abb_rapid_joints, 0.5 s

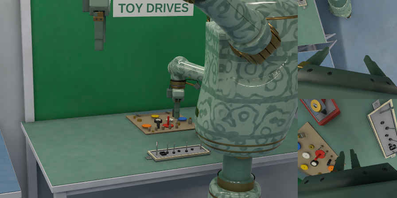R joints -29 19 40 118 78 -125 21, 162 -485 910, 0 1 -100, 0 100 1, 19. L joints 134 42 -113 94 159 -117 86, 443 242 1337, 0 0 -100, 0 100 0, 110. Torso joints 468. Base. Camera 367 1528 1550, -4 -96 -27, -100 3 3
T_ROB_R: MoveAbsJ [-29.0,18.9,39.7,117.8,78.1,-125.2,21.2], vmax, fine, tool0;
T_ROB_R: g_MoveTo 18.5;
T_ROB_L: MoveAbsJ [134.0,42.2,-113.0,93.5,159.3,-116.8,85.7], vmax, fine, tool0;
T_ROB_L: g_MoveTo 110.0;
Set_torso [468.1];
Set_base [0.0,0.0,0.0];

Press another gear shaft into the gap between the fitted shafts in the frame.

T_ROB_R: MoveAbsJ [-19.7,26.8,44.2,94.8,73.3,-117.2,15.0], vmax, fine, tool0;
T_ROB_L: MoveAbsJ [133.9,42.3,-113.1,93.6,159.3,-116.8,85.7], vmax, fine, tool0;
Set_base [0.0,0.1,0.0];
